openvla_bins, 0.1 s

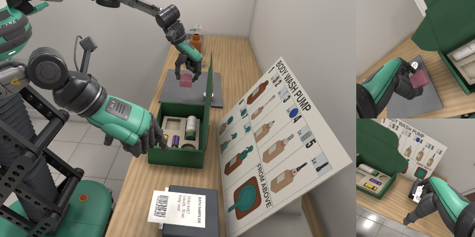R -84 52 513, -2 65 76, 99 9 -5, 72, tips 15 -12 123, 15 105 124, 6 44 75, -10 40 66, -21 39 60. L 30 -150 929, -20 79 58, -98 -16 -11, 25, tips 15 -19 124, 15 -73 125, 6 -45 63, -10 -42 56, -22 -41 51. Base. Camera 535, 4 -81 -59

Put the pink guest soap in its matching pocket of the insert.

128 128 128 128 128 128 190 128 128 128 128 128 128 128 128 128 128 128 128 128 128 128 122 139 114 128 129 130 27 128 128 128 128 128 128 128 128 128 128 128 128 128 128 128 128 128 128
